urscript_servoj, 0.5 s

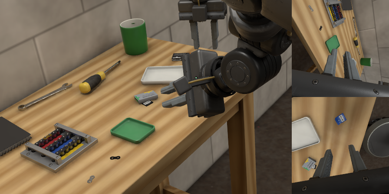R joints -27 126 15 115 -61 22 57, 414 -492 120, 0 0 -100, -97 23 1, 36. L joints 125 -16 -116 115 -48 -43 -116, 492 -159 164, 70 -51 -50, 4 -67 74, 16. Torso joints 666. Camera 415 630 616, 13 -86 -49, -99 -7 -14
servoj([-0.4675, 2.1982, 0.2629, 2.0051, -1.0729, 0.3859, 0.9937]) # right
rq_move(171) # right
servoj([2.1835, -0.2748, -2.0325, 2.0119, -0.8384, -0.7508, -2.0324]) # left
rq_move(218) # left
set_torso([0.666])

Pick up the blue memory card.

servoj([-0.4542, 2.1838, 0.1750, 1.9966, -1.0214, 0.3534, 0.2793]) # right
servoj([1.9228, -0.4112, -2.3097, 1.7823, -0.3728, -1.3506, -2.2171]) # left
